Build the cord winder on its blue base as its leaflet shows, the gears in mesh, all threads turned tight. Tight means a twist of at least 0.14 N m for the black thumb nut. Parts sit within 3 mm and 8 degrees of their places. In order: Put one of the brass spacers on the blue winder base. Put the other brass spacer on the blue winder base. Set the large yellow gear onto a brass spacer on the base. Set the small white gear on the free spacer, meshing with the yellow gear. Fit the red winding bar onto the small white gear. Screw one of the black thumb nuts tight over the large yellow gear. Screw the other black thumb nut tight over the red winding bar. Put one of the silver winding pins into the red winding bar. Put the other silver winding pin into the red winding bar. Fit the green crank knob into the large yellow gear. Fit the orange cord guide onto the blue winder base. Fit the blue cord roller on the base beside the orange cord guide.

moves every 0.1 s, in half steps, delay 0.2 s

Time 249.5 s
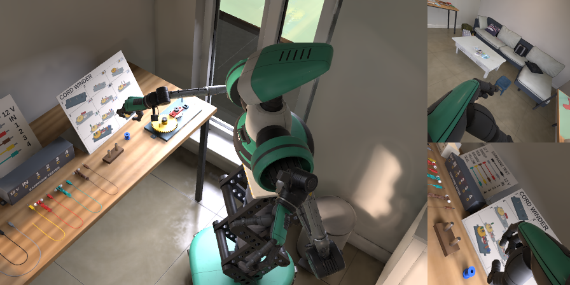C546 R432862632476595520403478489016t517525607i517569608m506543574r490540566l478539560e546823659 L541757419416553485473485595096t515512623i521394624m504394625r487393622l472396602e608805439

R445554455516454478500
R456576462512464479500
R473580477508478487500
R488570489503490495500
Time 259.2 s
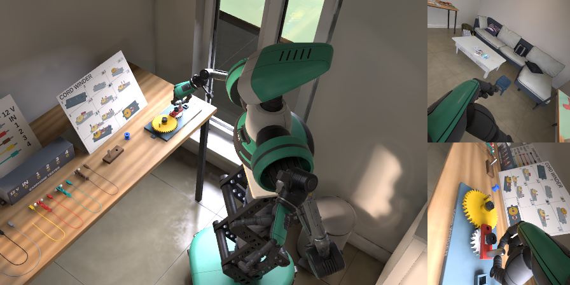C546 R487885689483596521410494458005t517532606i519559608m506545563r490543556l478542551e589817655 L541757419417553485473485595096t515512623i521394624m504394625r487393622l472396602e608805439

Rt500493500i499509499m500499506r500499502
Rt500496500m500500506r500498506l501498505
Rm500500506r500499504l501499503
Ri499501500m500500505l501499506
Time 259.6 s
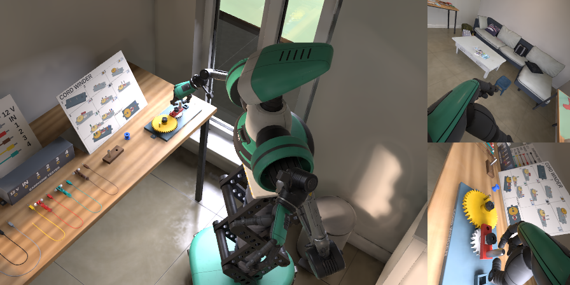C546 R487885689483596521410494458016t517525606i518568607m506544568r490541559l478541553e589817655 L541757419417553485473485595096t515512623i521394624m504394625r487393622l472396602e608805439

Rm500499504r500498503
R500498500r500498503l500499504
R500488500m500500501r500499503
R500476500
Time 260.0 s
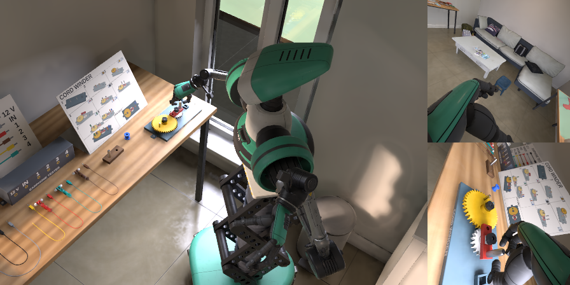C546 R487884689483596521410494458016t517525606i517569607m506543573r490539563l479539559e589817655 L541757419417553485473485595096t515512623i521394624m504394625r487393622l472396602e608805439

R500464500r500501501
R495456497r500501501
R481446481499496503500r500501501
R462442462498490507500
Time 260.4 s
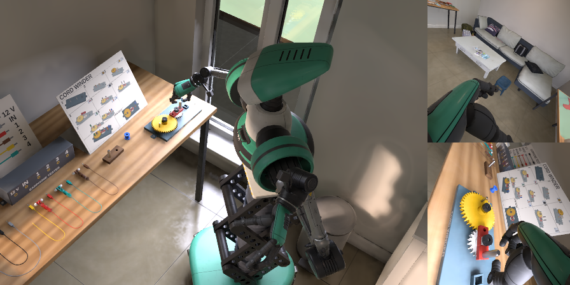C546 R487879689483596521410494458016t517525606i517569607m506543574r490540565l478539560e590815656 L541757419417553485473485595096t515512623i521394624m504394625r487393622l472396602e608805439

R436456435497484511500
R415474417497480511500
R404490403497478511500e448512522
R402496402499478509500
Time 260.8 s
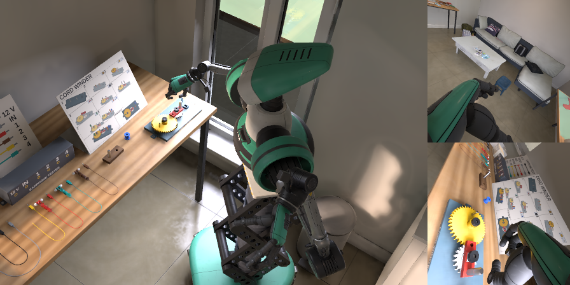C546 R476869676476595518415488449016t517525606i517569607m506543574r490540566l478539560e587815658 L542757419416553485473485595096t515512623i521394624m504394625r487393622l472396602e608805439

R401500400502478506500
R401500398504478505500
R400500396503478503500
R400500396503478501500
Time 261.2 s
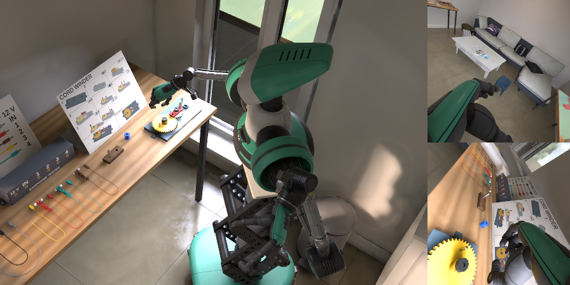C546 R459869659470594515422486438016t517525606i517569607m506543574r490540566l478539560e572817663 L541757419417553485473485595096t515512623i521394624m504394625r487393622l472396602e608805439

R400500396505480496500
R400500396506480494500e380516483
R400500396506480494500e378524463
R402504396504480492500e375528443
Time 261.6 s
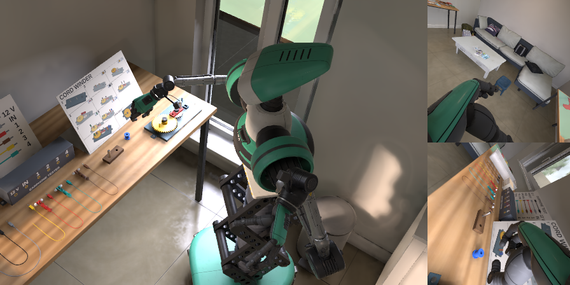C546 R440869639470594515432489428016t517525606i517569607m506543574r490540566l478539560e549819663 L541757419417553485473485595096t515512623i521394624m504394625r487393622l472396602e608805439

R403516398506480492500e377526427
R409528404505480490500e385520414
R434548427506486492500
R461562454503492497500
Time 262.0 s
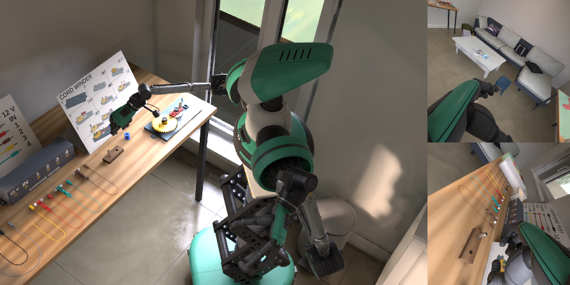C546 R419872617474595516443498418016t517525606i517569607m506543574r490540566l478539560e525824649 L541757419417553485473485595096t515512623i521394624m504394625r487393622l472396602e608805439

R487560479502496499500
R497542492
R500520500
hold
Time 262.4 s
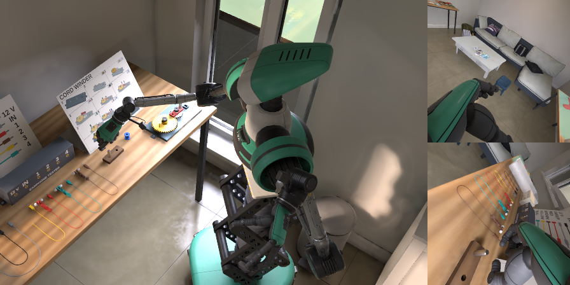C546 R414882611476596517446501416016t517525606i517569607m506543574r490540566l478539560e518826640 L541757418417553485473485595096t515512623i521394624m504394625r487393622l472396602e608805439

hold
hold
hold
R501510497
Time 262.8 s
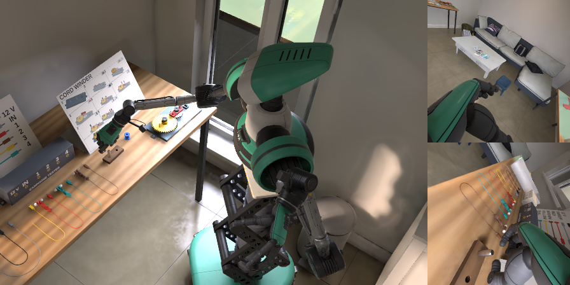C546 R414884611475595516446500416016t517525606i517569607m506543574r490540566l478539560e518826640 L541757419417553485473485595096t515512623i521394624m504394625r487393622l472396602e608805439

R503520497
R503526495
R501524497
R501522497
R500518500
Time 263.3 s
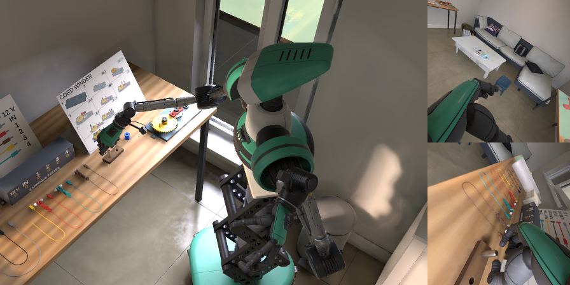C546 R415888611475595516446500416016t517525606i517569607m506543574r490540566l478539560e518827638 L541757419417553485473485595096t515512623i521394624m504394625r487393622l472396602e608805439

R500512500
hold
hold
hold
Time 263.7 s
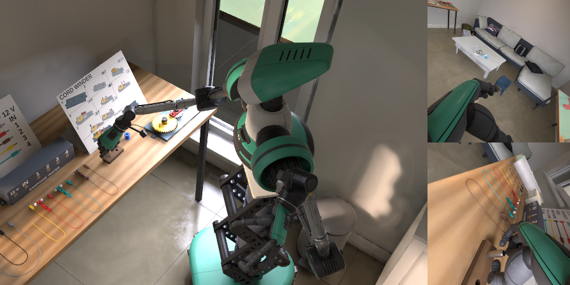C546 R415891610475595516446500416016t517525606i517569607m506543574r490540566l478539560e518827637 L541757419417553485473485595096t515512623i521394624m504394625r487393622l472396602e608805439

Rt500505500i501495500
hold
Ri500495500
Rt500502500i500495500
Ri500495500
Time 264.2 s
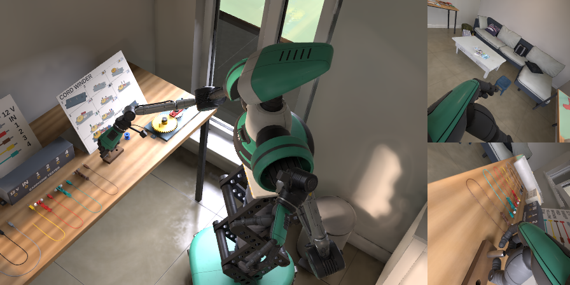C546 R415891610475595516446500416009t518530606i518564608m506543574r490540566l478539560e518827637 L541757419417553485473485595096t515512623i521394624m504394625r487393622l472396602e608805439

Rt500502500i501495500
Rt500503500i501495500
Rt500504500i501495500
Rt500501499i500499499
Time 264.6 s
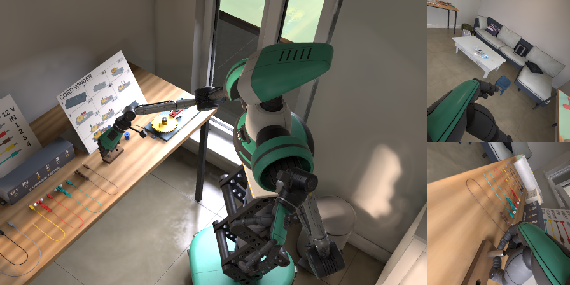C546 R415891610475595516446500416004t517532607i519558608m506543574r490540566l478539560e518827637 L541757419417553485473485595096t515512623i521394624m504394625r487393622l472396602e608805439

Rt501504497i501496497m500500498r500500498l501501498
Rt501508495i501493495m500500497r500500497
Ri501492495m500500497r500500497l501500497
Rt501508496i502490495m500500497r500500497l500500497
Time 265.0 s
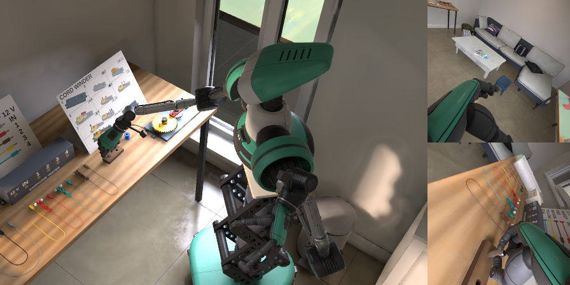C546 R415891611475595516446500416002t518534606i519558607m506544572r490540563l479540558e518827637 L541757419417553485473485595096t515512623i521394624m504394625r487393622l472396602e608805439

Rm500500497r500500497
Rt500505498i501493497m500500497r500500497l500500498
Rt500503499i499495498m500500497r500500497l501501498
Rm500500497l501501498
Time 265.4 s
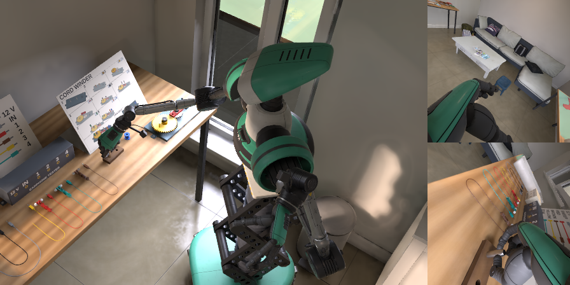C546 R415891610475595516446500416002t518534606i520557608m507544568r490540560l479540555e518827637 L541757419417553485473485595096t515512623i521394624m504394625r487393622l472396602e608805439

Rm500500497r500501498l500501498
hold
Rm500501498l500501499
R500492500i501494497r499501499l500501499
R500482500t500504498l500501499
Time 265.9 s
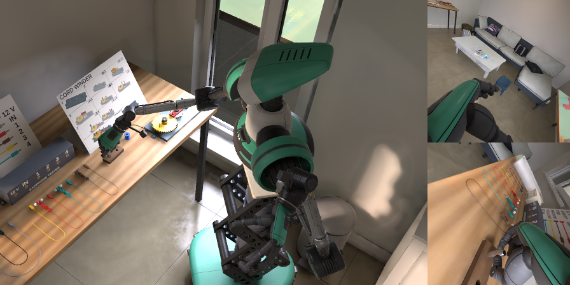C546 R415891610475595516446500416002t518534606i518557608m507544564r490541557l479541552e518827637 L541757419417553485473485595096t515512623i521394624m504394625r487393622l472396602e608805439

R500474500r500501499
R501472502r500501499
R500468500
R501460504t500505498
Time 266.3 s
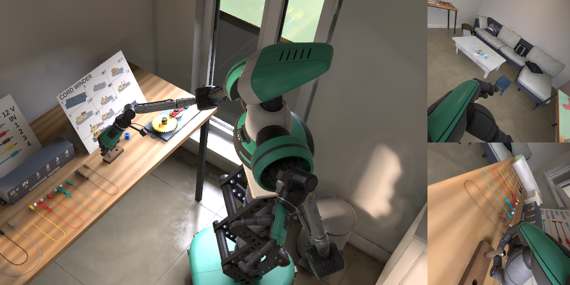C546 R415887610475595516446500416002t518534606i518557608m507545563r490542556l478542551e519827639 L541757419417553485473485595096t515512623i521394624m504394625r487393622l472396602e608805439

R508442510498500501500i501493496
R522430522497502503500
R548432549494506506500t501506497
R573446575492508509500t501507497i502492496
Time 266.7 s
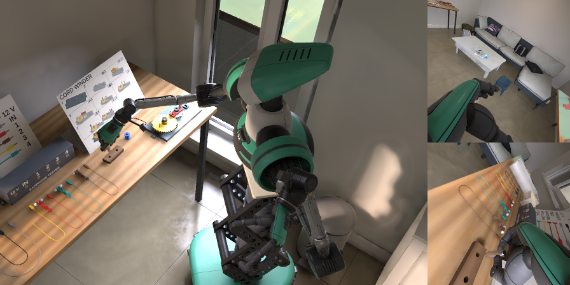C546 R416876612474595516446499416002t517534606i518557608m507545563r490542556l478542551e521825644 L541757418417553485473485595096t515512623i521394624m504394625r487393622l472396602e608805439

R590466592493510511500t501508496i502491495
R595482595493510511500i502490494
R597492596494512506500
R596496599495512504500e615472535
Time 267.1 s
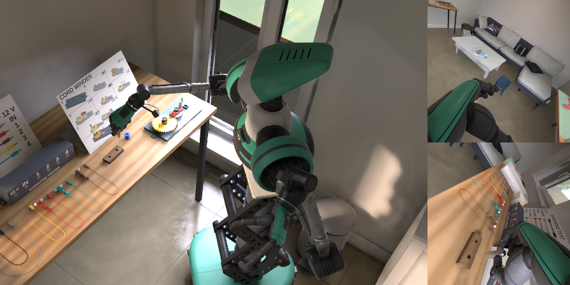C546 R432868628468594513441491420002t518534606i519557608m507545563r490542556l478542551e541819661 L541757419416553485473485595096t515512623i521394624m504394625r487393622l472396602e608805439

R596496599496512501500
R598498598498514501500
R598496598501514497500
R599498600503514495500
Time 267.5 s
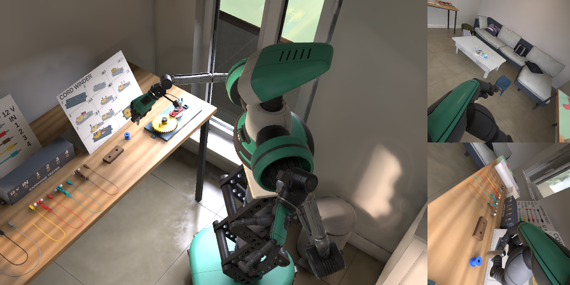C546 R448867644467594511436486424002t518534606i518557608m507545563r490542556l478542551e564815666 L541757419417553485473485595096t515512623i521394624m504394625r487393622l472396602e608805439

R597498601504514492500
R595506595503514491500
R585522585505514490500
R572540569505512490500
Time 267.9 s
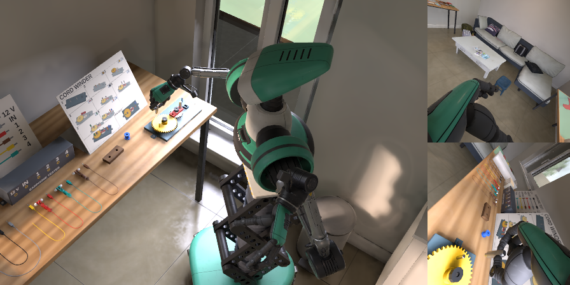C546 R469866666471594515428489431002t518534606i518557608m507545563r490542556l478542551e581813662 L541757419416553485473485595096t515512623i521394624m504394625r487393622l472396602e608805439

R547552546504508492500
R522552522t501507497i502491495m500500499
R506542506t501506497i502492495
R501530502t500503498i501495497
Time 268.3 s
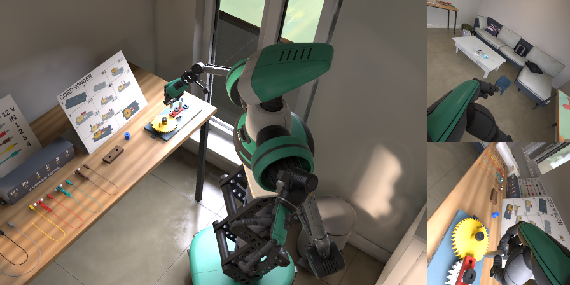C546 R479874675476595519425493435002t518534606i518557608m507545563r490542556l478542551e586814659 L541757419416553485473485595096t515512623i521394624m504394625r487393622l472396602e608805439

R500516500
R500506500
Ri501494497
hold
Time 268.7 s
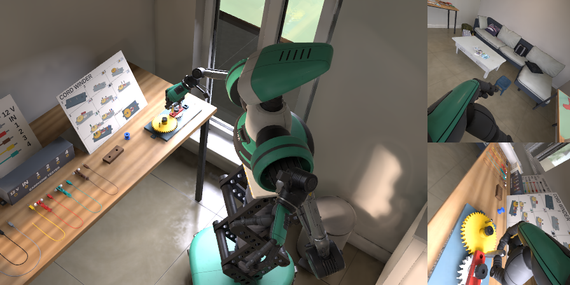C546 R479879676476595519424494435002t518534606i519557608m507545562r490542556l478542551e585816659 L541757419417553485473485595096t515512623i521394624m504394625r487393622l472396602e608805439

Rt500504498
R500502500
R502506499502500499500i501493496
R502508499
R502510499t500505498
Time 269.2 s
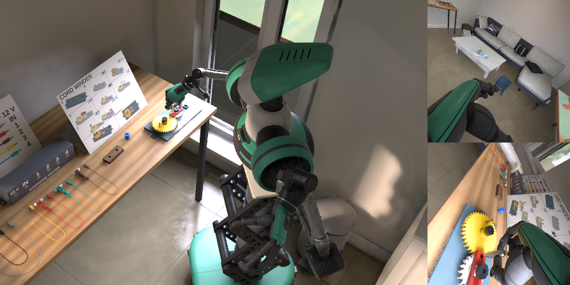C546 R479880676476595519424494435002t518534606i519557608m507545562r490542556l478542551e585816659 L541757419417553485473485595096t515512623i521394624m504394625r487393622l472396602e608805439

R500508500
R500504500
hold
Ri502492496
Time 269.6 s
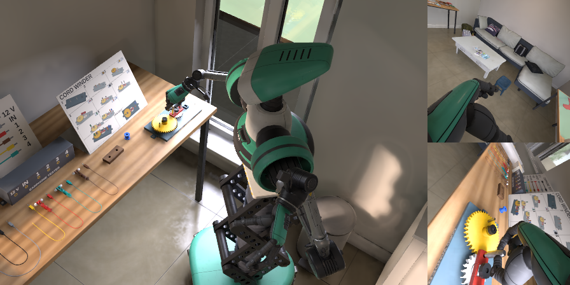C546 R479881676476595520424495435002t517534606i518557608m507545562r490542556l478542551e585816658 L541757419417553485473485595096t515512623i521394624m504394625r487393622l472396602e608805439

Rt501506497
Ri501492495
R500502500499500498500
R498506501
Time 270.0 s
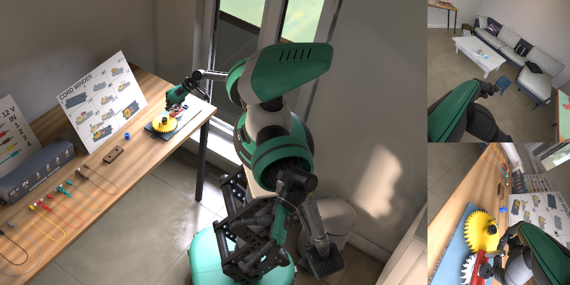C546 R480881676476595520424495435002t518534606i519557608m507545562r490542556l478542551e585816658 L541757419417553485473485595096t515512623i521394624m504394625r487393622l472396602e608805439

R498508501497500499500
R500508500
R500508500
R500510500
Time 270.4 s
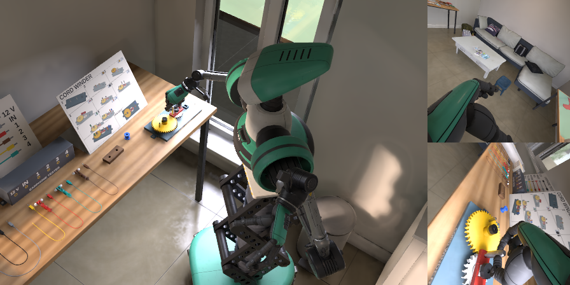C546 R479883676477596519424495435002t518534606i518557608m507545562r490542556l478542551e584817658 L541757419417553485473485595096t515512623i521394624m504394625r487393622l472396602e608805439

hold
hold
hold
Rt500505498i501494497
